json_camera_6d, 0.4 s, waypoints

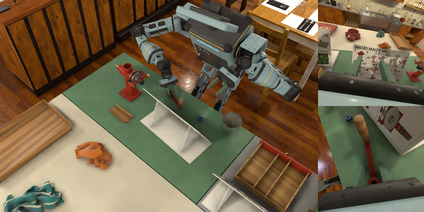R 92 -72 1994, 29 93 22, -89 35 -30, 40. L 284 -82 1555, -74 68 -5, -60 -62 51, 50. Base. Camera 1501, 0 -65 -76
{"right": {"position": [0.092, -0.072, 1.994], "rotation": [0.353, 0.103, -0.930, -0.888, 0.349, -0.298], "gripper": 0.040}, "left": {"position": [0.284, -0.082, 1.555], "rotation": [-0.318, -0.405, -0.857, -0.598, -0.616, 0.513], "gripper": 0.050}, "base": [0.000, 0.000, 0.000]}

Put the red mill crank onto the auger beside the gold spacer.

{"right": {"position": [0.092, -0.067, 2.000], "rotation": [0.353, 0.104, -0.930, -0.888, 0.349, -0.299], "gripper": 0.040}, "left": {"position": [0.284, -0.082, 1.555], "rotation": [-0.318, -0.406, -0.857, -0.598, -0.616, 0.513], "gripper": 0.050}, "base": [0.000, 0.000, 0.000]}
